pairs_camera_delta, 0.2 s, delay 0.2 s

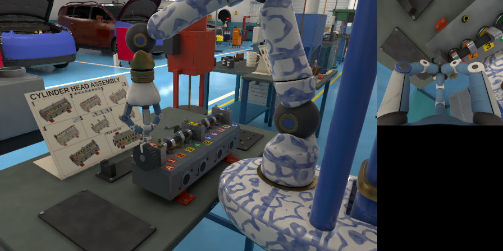R -121 23 766, -2 93 37, 97 11 -21, 8, tips 0 -12 132, 10 5 131, -11 6 131. Base. Camera 507, 2 -93 -37

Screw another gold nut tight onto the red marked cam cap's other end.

position x=+0 y=+12 z=+4 rotation rx=-0.2 ry=-6.2 rz=-2.5 grip=-8 thumb thumb_x=+0 thumb_y=+4 thumb_z=-3 index index_x=-4 index_y=-3 index_z=-3 middle middle_x=+4 middle_y=-4 middle_z=-3 | base forward=+0 left=+0 turn_left=+0.0
